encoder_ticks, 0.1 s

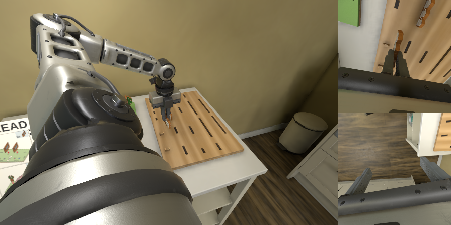R joints 115 5 -89 81 114 -97 77, 401 46 347, 0 0 -100, 0 100 0, 110. L joints 46 105 -70 108 94 -64 -92, 275 519 105, 1 0 -100, 100 -10 1, 7. Torso joints 405. Base. Head 64 39. Camera 77 77 519, 34 70 -63, 90 -44 0
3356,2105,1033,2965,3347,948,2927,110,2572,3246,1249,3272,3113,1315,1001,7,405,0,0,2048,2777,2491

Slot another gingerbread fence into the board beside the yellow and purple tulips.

3355,2105,1032,2966,3346,949,2927,110,2608,3290,1197,3296,3121,1330,1078,0,405,0,0,2048,2777,2491
